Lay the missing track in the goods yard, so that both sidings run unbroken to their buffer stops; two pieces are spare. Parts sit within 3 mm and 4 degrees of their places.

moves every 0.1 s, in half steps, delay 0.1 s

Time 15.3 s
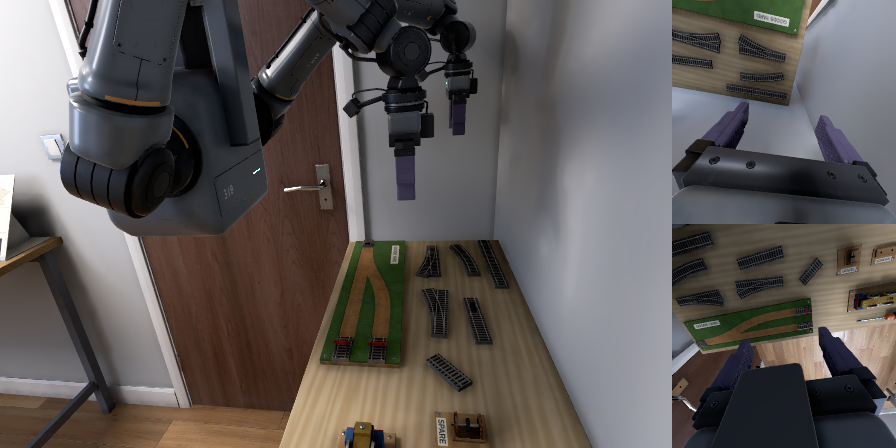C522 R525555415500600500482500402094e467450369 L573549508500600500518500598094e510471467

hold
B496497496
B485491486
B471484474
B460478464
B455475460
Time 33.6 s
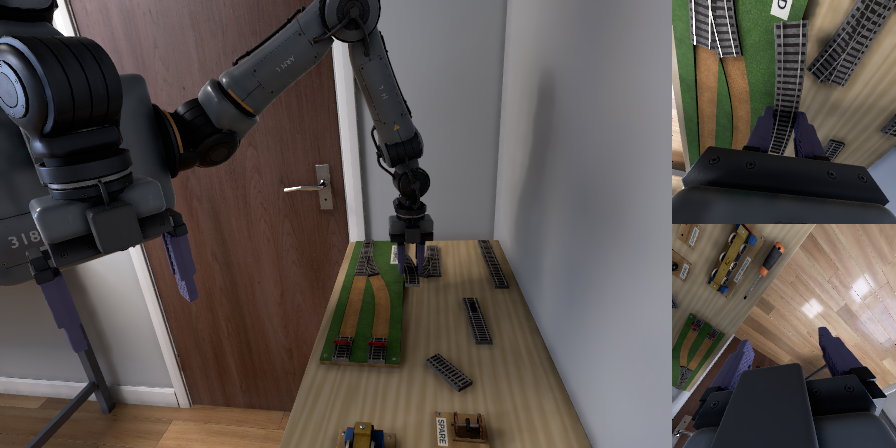C522 R445555332500600500425500434094e371450332 L530619455496600496600504496031e506480439

L429512458
L449516469
L469518480498502502500
L485512492
hold
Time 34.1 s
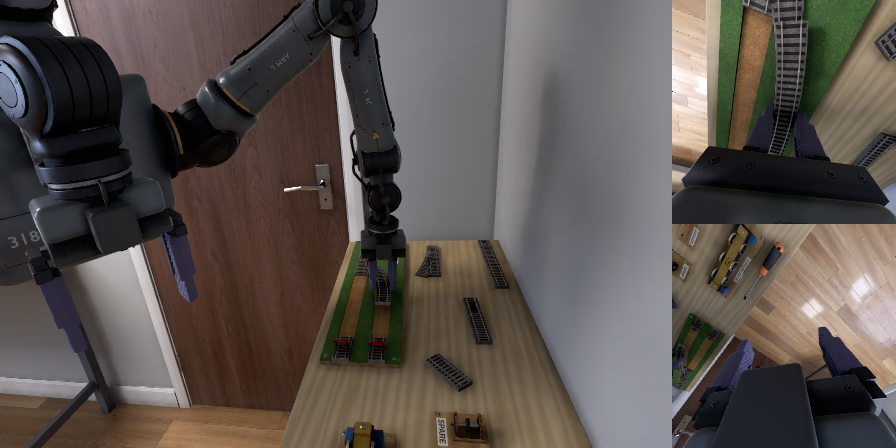C522 R445555332500600500425500434094e371450332 L514623445494600495600506495031e506479434

hold
hold
hold
L502506500
L504514501502498500500
L502516502
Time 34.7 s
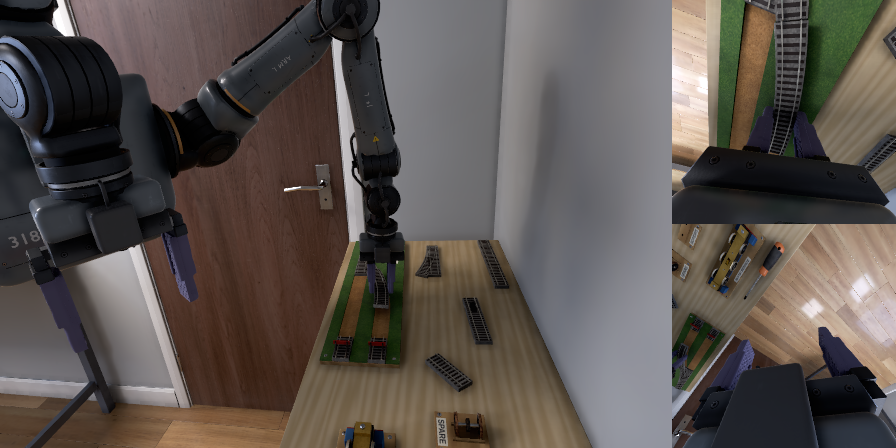C522 R445555332500600500425500434094e371450332 L514624445494600495600506495031e506480434

L500512500
L502506500
L502504502500500498500
L503502504
L501502506499498496500
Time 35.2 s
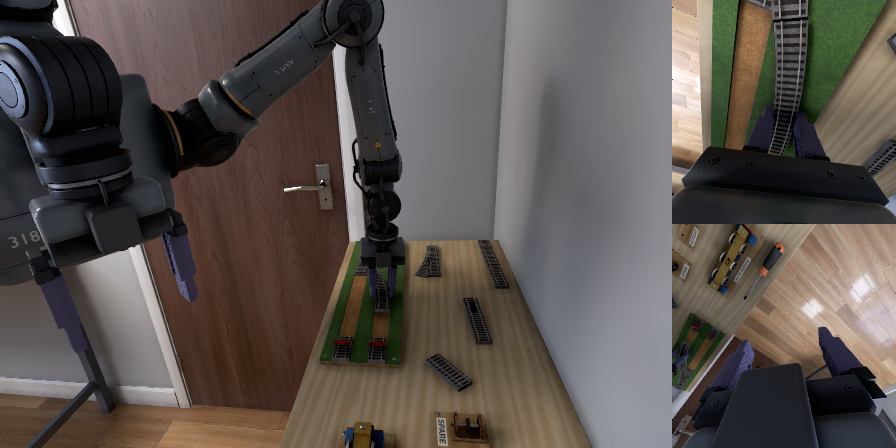C522 R445555332500600500425500434094e371450332 L514627445494600496600506496031e508483434

L503502504501498492500
L500502502503500490500
L500504500503500493500
L500504500504500497500
L500504500504500499500
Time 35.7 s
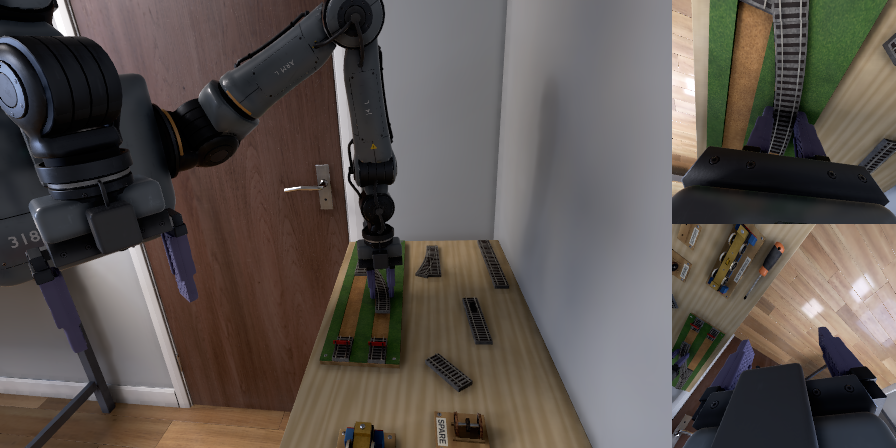C522 R445555332500600500425500434094e371450332 L514627446500600497600500497031e508483434

L500506500504500501510
hold
hold
hold
hold
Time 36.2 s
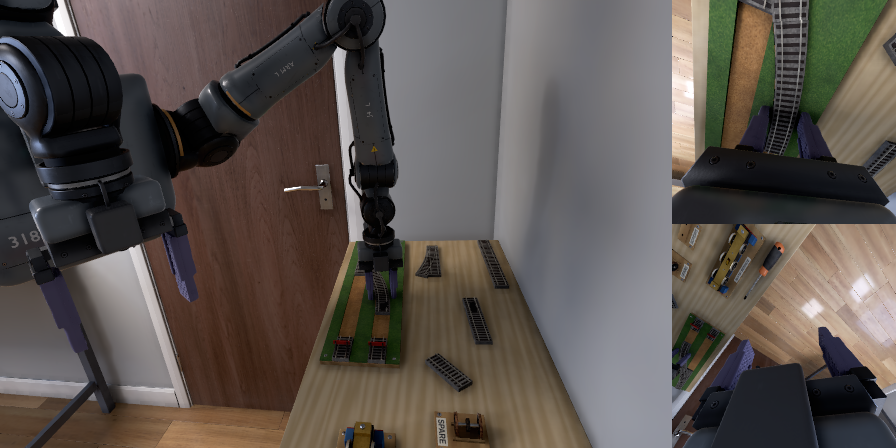C522 R445555332500600500425500434094e371450332 L514628446500600500600500497041e509484432

hold
L500486500e493484507
L504470501500500498515
L521464507500502498500
L540466514
L566468525500504498500
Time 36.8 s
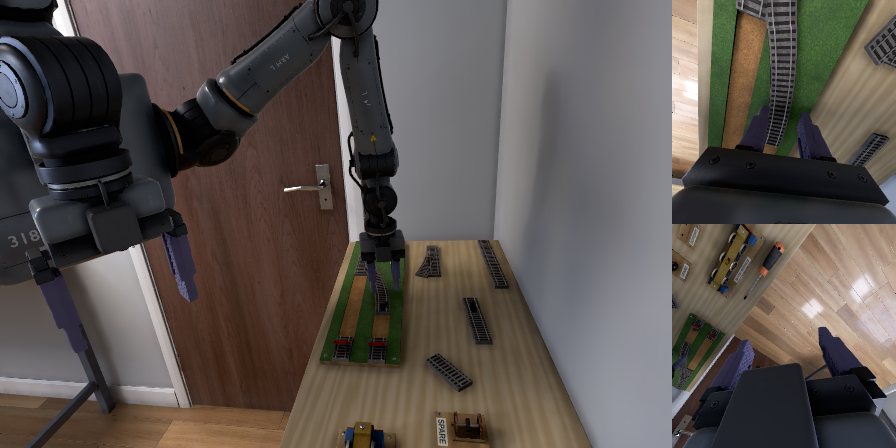C522 R445555332500600500425500434094e371450332 L517622447501600500600499496041e506479433

L588472534499506496500
L596476539499504496500
L596480539501504496500e508510525
L598484539501506496500
L599486540499506496500
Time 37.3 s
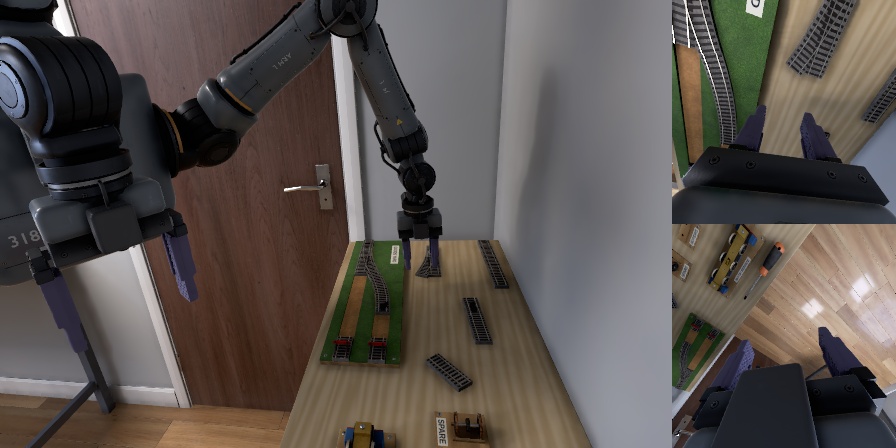C522 R445555332500600500425500434094e371450332 L542615456504600500600496492056e506478437

L599488540499504494500
L598490539499504494500
L598494537499506496500
L596496537499506496500
L592498537501504494500
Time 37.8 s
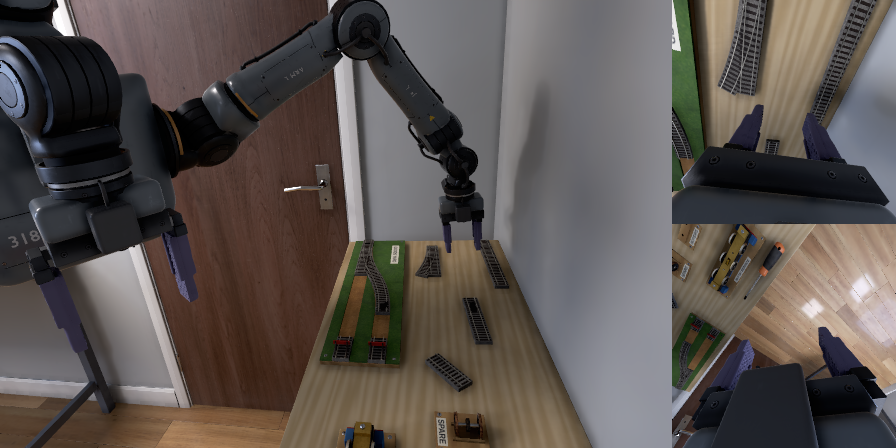C522 R445555332500600500425500434094e371450332 L566613466507600499599493487056e511487445

L584504535501504494500
L562510524499504496500
L541514516
L519510507
hold
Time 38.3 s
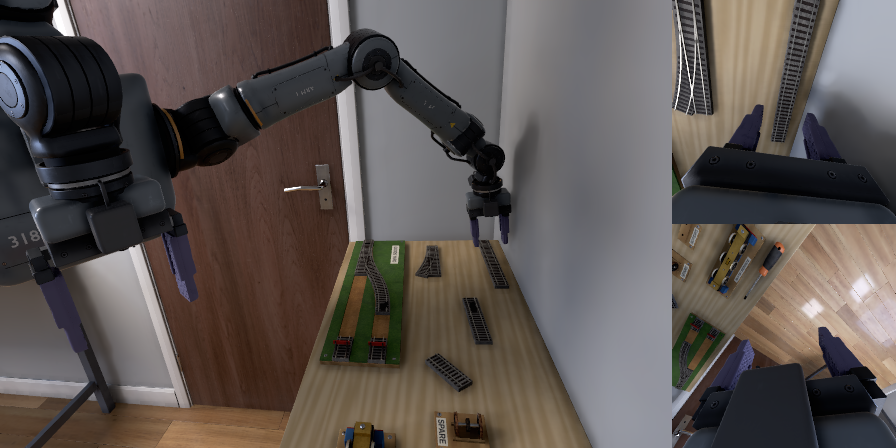C522 R445555332500600500425500434094e371450332 L586615474510600498598490484056e516501453

L502500498
hold
L500502502
L501512508
L504524516
L503538524
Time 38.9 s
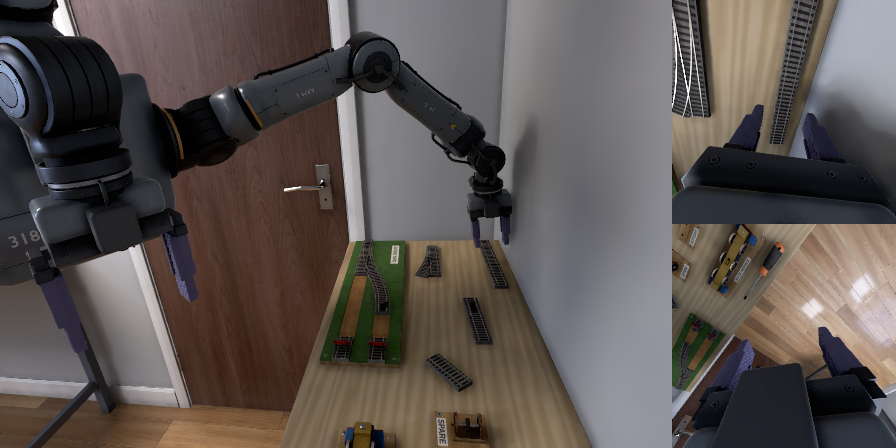C522 R445555332500600500425500434094e371450332 L587616475510599498598490484056e516503454

L504544526
L503538518500502498500
L503526508e504526501
L503512504e504516497
hold
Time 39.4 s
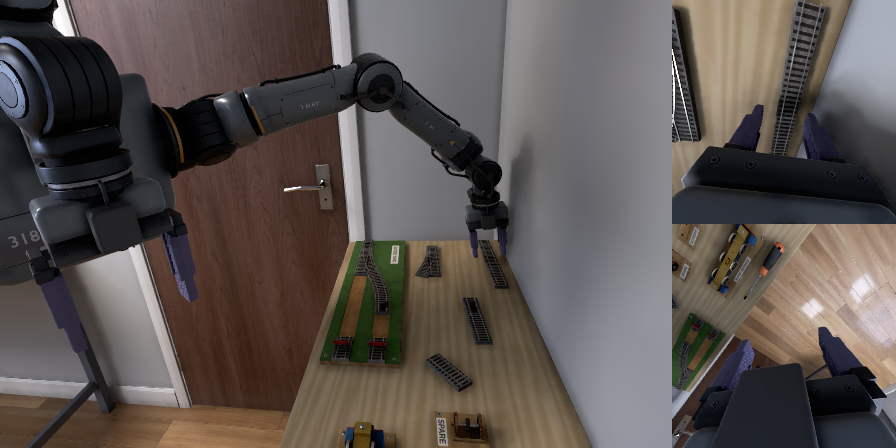C522 R445555332500600500425500434094e371450332 L587625480510599498598489483056e517513457

L500500500
hold
hold
hold
L500512498500498502500
L498524498e505524489
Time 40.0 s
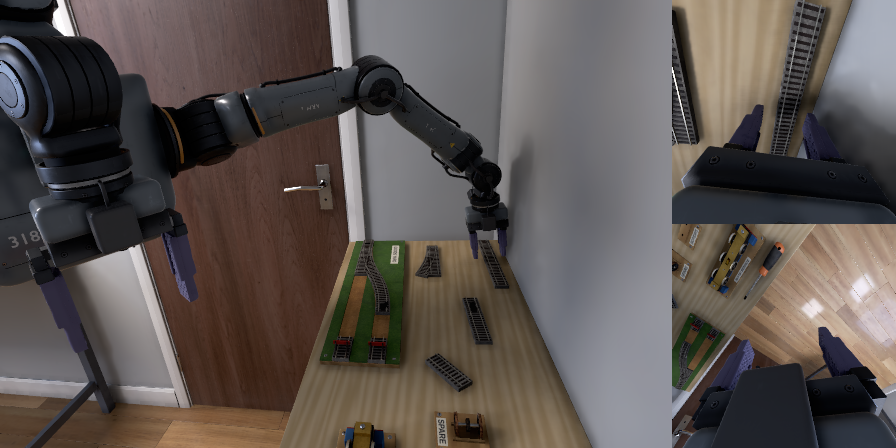C522 R445555332500600500425500434094e371450332 L588626480511599498598489483056e518513457

L498522500e505524489
L500514500e503518493
L496506501501500504500e502512498
L492502501501500510500e502514498
L492500501502500514500
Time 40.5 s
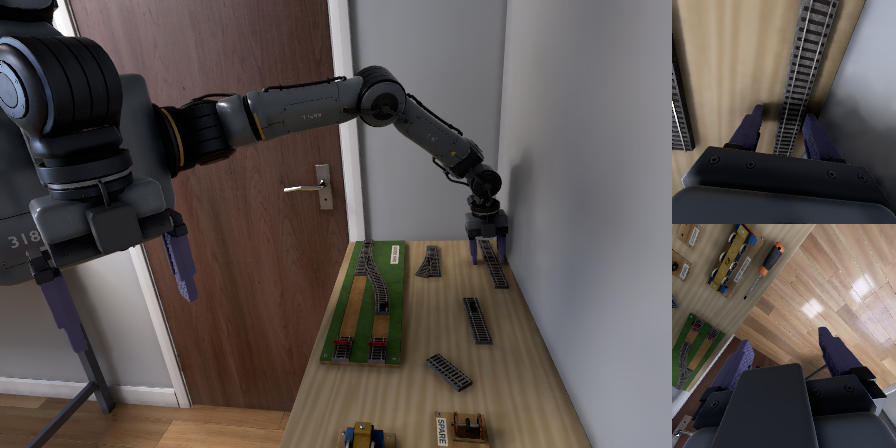C522 R445555332500600500425500434094e371450332 L587630480508600499598492484056e519518455

L494498503502500512500
L496498501501500506500
hold
hold
L500500500500500500497
